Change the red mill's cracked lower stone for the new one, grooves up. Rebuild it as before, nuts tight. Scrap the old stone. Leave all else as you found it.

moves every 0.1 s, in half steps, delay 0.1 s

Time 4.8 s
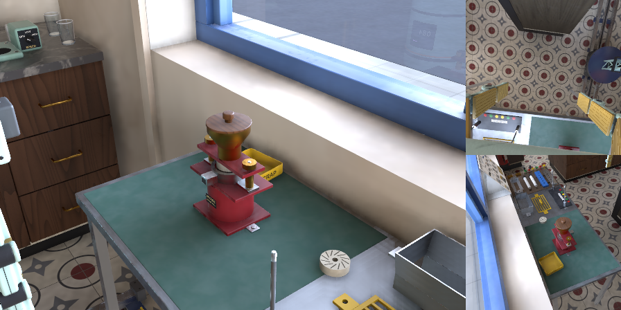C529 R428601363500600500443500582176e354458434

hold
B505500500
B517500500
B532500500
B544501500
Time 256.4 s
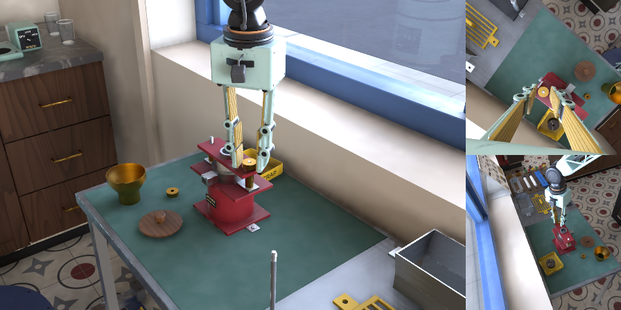C529 R507624468500600500406500533039e414470493

R500500500500418500500
R500498500500432500461
R500500500500458500500
R500502500500482500500
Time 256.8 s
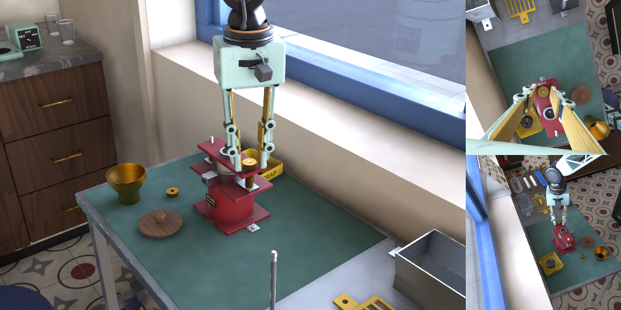C529 R507623468500600500403500476038e414470493

R500500500
hold
hold
R500500500500500500500
hold
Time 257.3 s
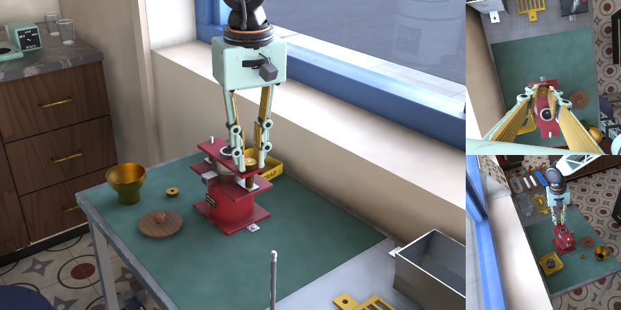C529 R507623468500600500405500469027e414470493

hold
R500500500500534500500
R500500500500570500500
R500500500500584500500
R500500500500584500500
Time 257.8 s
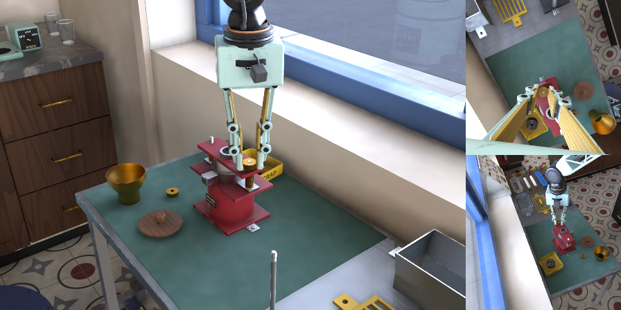C529 R507623468500600500400500501027e414470493

R500500500500584500500
R500500500500584500500
R500500500500584500500
R500500500500584500500
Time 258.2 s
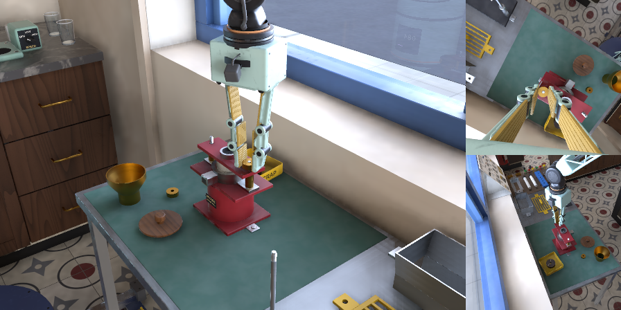C529 R507624468500600500419500559027e414470493

R500500500500584500500
R500500500500584500500
R500500500500584500500
R500500500500584500500
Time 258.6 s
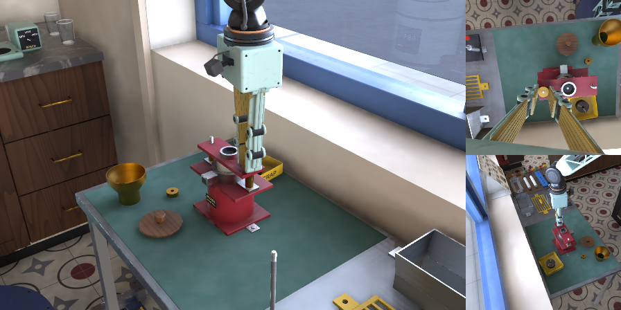C529 R507624468500600500469500595027e414470493

R500500500500586500500
R500500500500586500500
R500500500500584500500
R500500500500584500500
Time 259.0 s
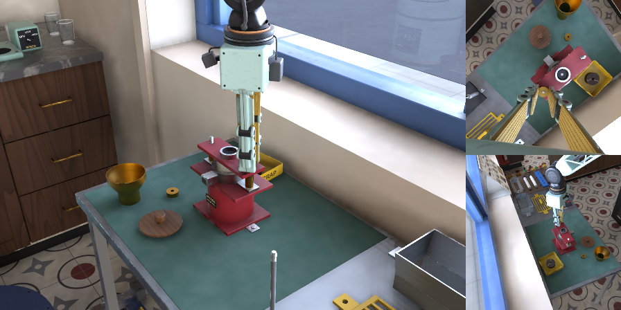C529 R507624468500600500532500595027e414470493

R500500500500584500500
R500500500500582500500
R500500500500568500500
R500500500500554500500
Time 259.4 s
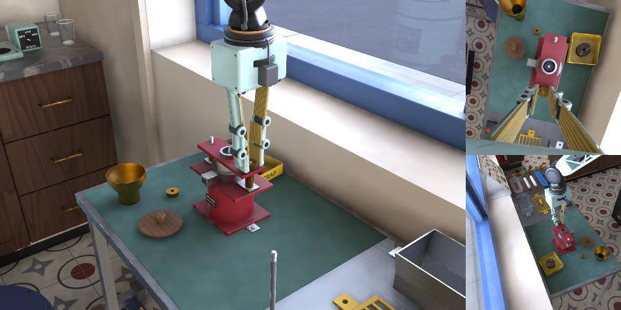C529 R507624468500600500580500559027e414470493

R500500500500548500500
R500500500500548500500
R500500500500548500500
R500500500500548500500
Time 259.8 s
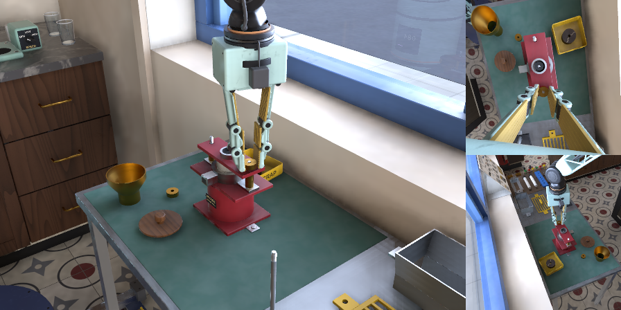C529 R507624468500600500596500527027e414470493

R500500500500548500500
R500500500500546500500
R500500500500546500500
R500500500500548500500
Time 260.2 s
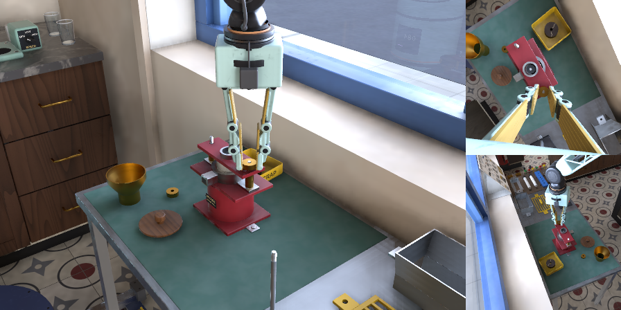C529 R507624468500600500600500492027e414470493

R500500500500548500500
R500500500500548500500
R500500500500546500500
R500500500500546500500
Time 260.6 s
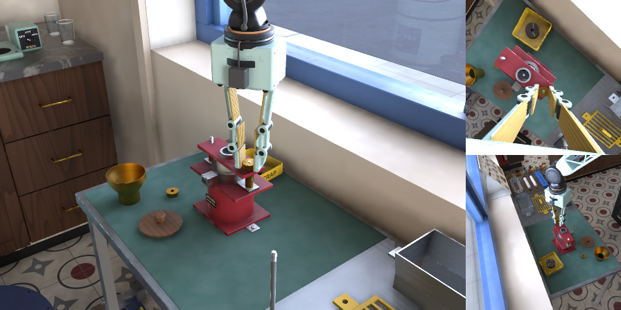C529 R507624468500600500590500457027e414470493

R500500500500548500500
R500500500500548500500
R500500500500550500500
R500500500500548500500
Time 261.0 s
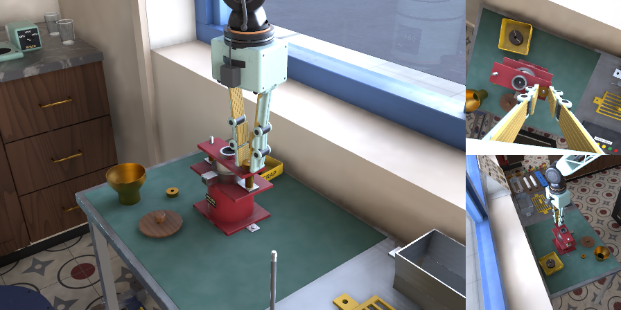C529 R507624468500600500571500429027e414470493

R500500500500498500500
hold
hold
hold
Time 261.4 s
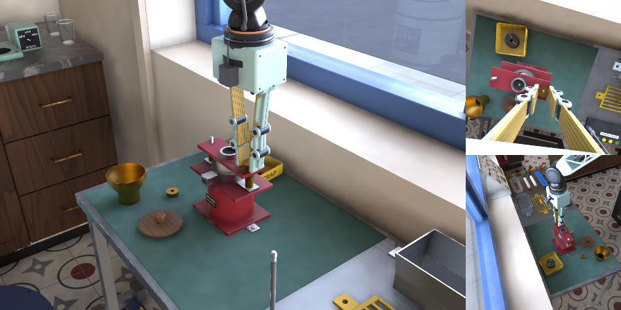C529 R507624468500600500567500426027e414470493

hold
R500500500500498500512
R500496500
R500480500500496500500
R497460501500490500500
R484438512500470500500
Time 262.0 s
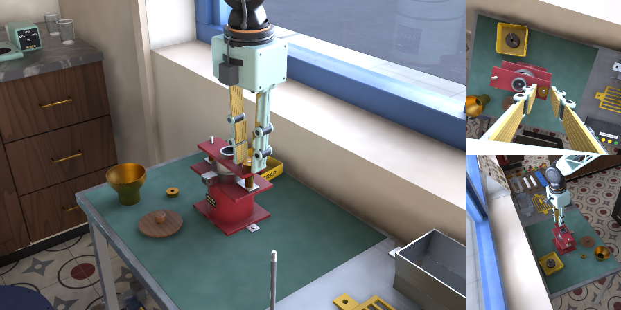C529 R507622468500600500568500427039e413469493

R467430523500446500500
R442434539500432500500
R425452550499426502500
R415474558499424502500
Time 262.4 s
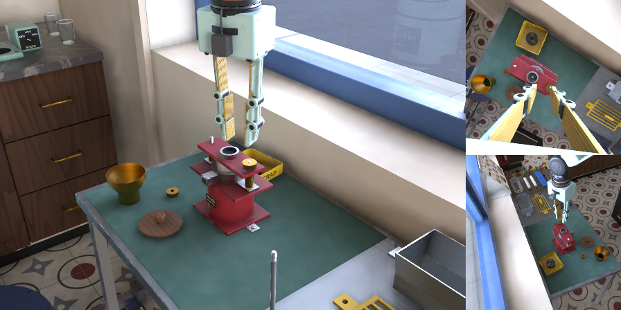C529 R500609473501600500589499454039e403459497

R412494561501424503500
R412518561502426505500
R415538558502424505500
R423558553500424504500
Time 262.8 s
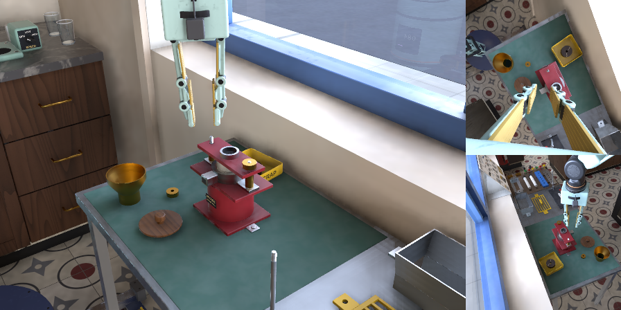C529 R482607485502600499600498508039e391448504

R432570545501424503500
R445586538503426504500
R456596530502426505500
R468600521501426503500
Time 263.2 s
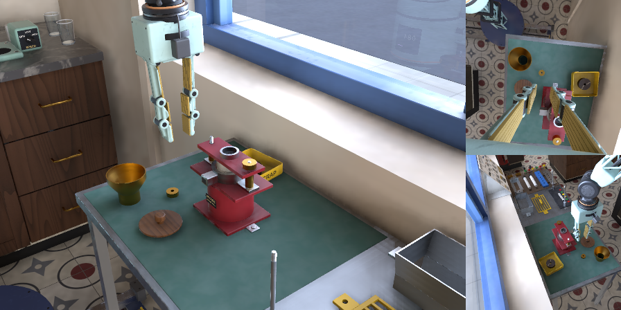C529 R467621495501600499579499561039e390447508

R475602516502424501500
R484602509502428501500
R492596507500434500500
R495574504500454500500
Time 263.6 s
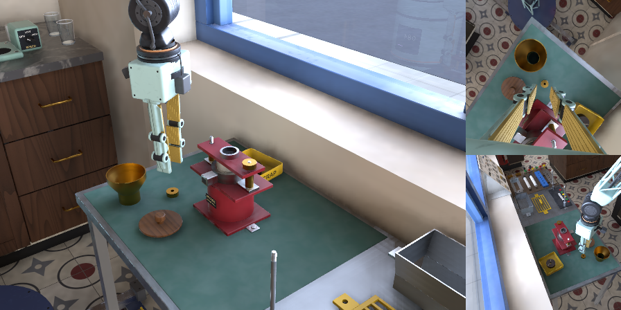C529 R462643499500600500536500593039e403457508

R497550501500474500500
R500524500
R500510500501498498500
hold
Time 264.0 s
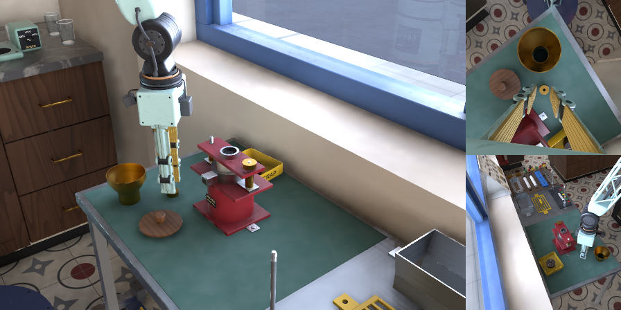C529 R461655499499600500513500599039e411464507

hold
hold
hold
R503510504
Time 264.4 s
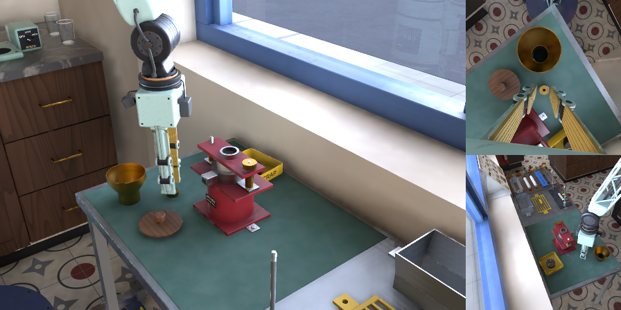C529 R461655499500600500513500599039e411464506

R504520505
R503524504
R500520500
R500514500
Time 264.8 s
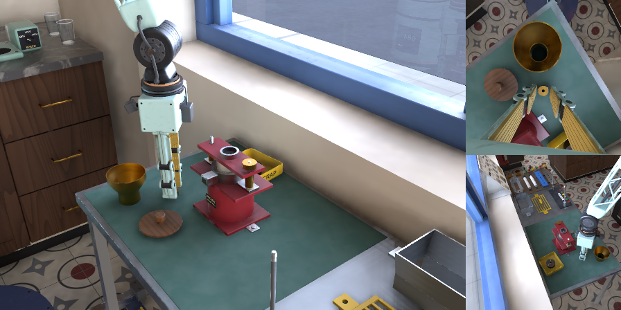C529 R461659500500600500513500599039e413466507

R500510500
R500504500
hold
R500500500500500500461
hold
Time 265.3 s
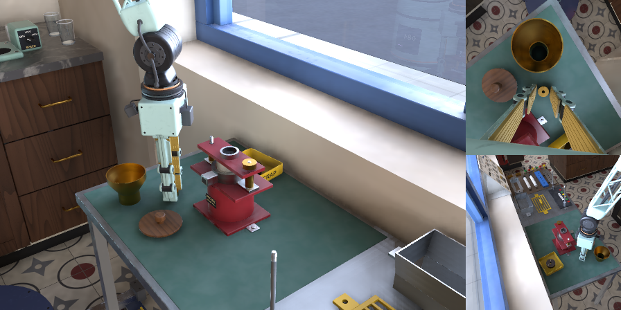C529 R462661500500600500513500599039e415468506

hold
hold
hold
hold
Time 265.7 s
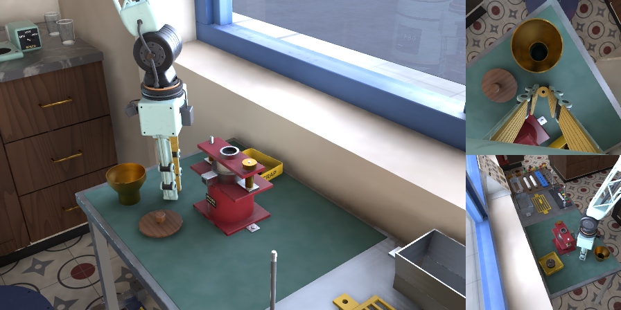C529 R461661500500600500513500599027e415468506

hold
hold
R500480500500486500500
R500458500500470500500
R500436500500450500500
